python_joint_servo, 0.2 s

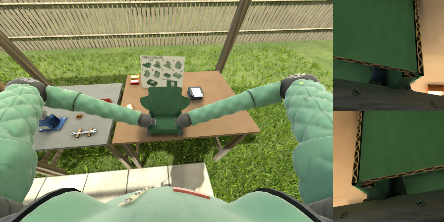R joints 80 37 -123 120 28 -68 107, 630 -113 23, 50 -1 -86, 1 100 0, 9. L joints 78 40 -121 121 26 -68 105, 630 132 23, 51 0 -86, 0 100 0, 10. Torso joints 852. Base. Head 0 50. Camera 136 0 757, 64 0 -77, 0 -100 0
right.servo_j([1.398, 0.652, -2.143, 2.101, 0.484, -1.186, 1.873])
right.gripper.move(0.009)
left.servo_j([1.369, 0.706, -2.111, 2.112, 0.461, -1.182, 1.827])
left.gripper.move(0.010)
torso.move(0.852)
base.move(0.000, 0.000, 0.000)
head.move(0.000, 0.871)

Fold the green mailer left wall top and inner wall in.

right.servo_j([1.387, 0.652, -2.146, 2.100, 0.436, -1.197, 1.892])
right.gripper.move(0.000)
left.servo_j([1.350, 0.702, -2.117, 2.095, 0.415, -1.177, 1.845])
left.gripper.move(0.008)
torso.move(0.850)
head.move(0.001, 0.870)
